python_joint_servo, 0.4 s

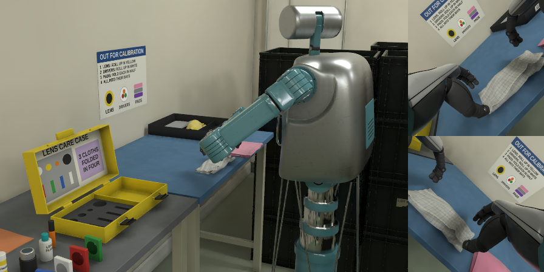R joints 41 44 -63 130 10 -75 65, 437 -124 898, 16 9 -98, 97 17 18, 55, tips 15 12 124, 21 82 126, 4 82 126. L joints 53 30 -80 126 6 -90 80, 428 56 898, 17 -7 -98, -98 8 -17, 57, tips 15 -11 124, 21 -83 125, 4 -83 125. Torso joints 326. Base. Camera -371 1689 1462, 44 -86 -26, -89 -46 1
right.servo_j([0.710, 0.769, -1.106, 2.266, 0.177, -1.315, 1.132])
right.gripper.move(0.055)
right.move_thumb(0.015, 0.012, 0.124)
right.move_index(0.021, 0.082, 0.126)
right.move_middle(0.004, 0.082, 0.126)
left.servo_j([0.922, 0.532, -1.388, 2.194, 0.102, -1.563, 1.401])
left.gripper.move(0.057)
left.move_thumb(0.015, -0.011, 0.124)
left.move_index(0.021, -0.083, 0.125)
left.move_middle(0.004, -0.083, 0.125)
torso.move(0.326)
base.move(0.000, 0.000, 0.000)

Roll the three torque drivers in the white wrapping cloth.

right.servo_j([0.739, 0.747, -1.092, 2.196, 0.269, -1.316, 1.109])
right.gripper.move(0.069)
right.move_thumb(0.015, 0.005, 0.124)
right.move_index(0.021, 0.088, 0.126)
right.move_middle(0.004, 0.088, 0.126)
left.servo_j([0.922, 0.503, -1.347, 2.116, 0.174, -1.562, 1.407])
left.gripper.move(0.070)
left.move_thumb(0.015, -0.004, 0.124)
left.move_index(0.021, -0.089, 0.125)
left.move_middle(0.004, -0.089, 0.125)
